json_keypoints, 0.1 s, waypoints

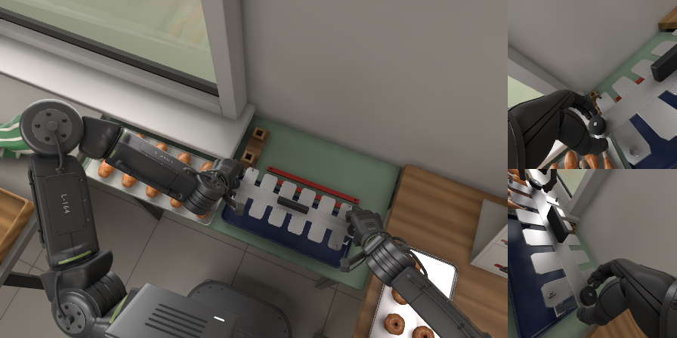R 433 -208 924, 2 -1 -100, 87 49 2, 41, tips 12 12 104, 20 66 105, 5 66 105, -8 34 55, -18 33 50. L 433 109 924, -1 -1 -100, -100 -2 1, 40, tips 13 -13 105, 20 -66 106, 5 -65 106, -8 -33 55, -18 -33 50. Base. Camera 172 -74 1839, 32 15 -93, 39 -92 -2
{"right": {"points": [430.5, -207.6, 1044.2, 406.6, -223.2, 923.8, 459.7, -193.8, 924.7], "thumb": [12.4, 12.5, 104.0], "index": [20.0, 65.5, 105.0], "middle": [5.2, 66.0, 104.9], "ring": [-8.0, 34.1, 55.3], "little": [-18.1, 33.2, 49.6]}, "left": {"points": [433.9, 110.3, 1043.8, 402.6, 108.1, 924.1, 462.9, 109.2, 923.5], "thumb": [13.0, -12.6, 104.5], "index": [20.4, -65.8, 105.6], "middle": [5.4, -65.2, 105.6], "ring": [-8.2, -33.4, 55.3], "little": [-18.2, -32.7, 50.1]}, "base": [0.0, 0.0, 0.000]}

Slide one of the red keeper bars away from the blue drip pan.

{"right": {"points": [430.3, -207.3, 1073.0, 406.3, -222.7, 952.5, 459.6, -193.4, 953.5], "thumb": [11.6, 12.2, 104.0], "index": [20.2, 66.1, 105.0], "middle": [5.1, 66.7, 104.9], "ring": [-8.0, 34.0, 55.0], "little": [-17.6, 33.1, 49.1]}, "left": {"points": [433.8, 110.2, 1072.5, 402.4, 107.9, 952.8, 462.9, 109.0, 952.2], "thumb": [13.8, -12.4, 104.5], "index": [20.3, -65.5, 105.6], "middle": [4.9, -65.9, 105.6], "ring": [-8.3, -33.6, 54.7], "little": [-18.1, -32.8, 49.6]}, "base": [-0.1, -0.6, 0.000]}
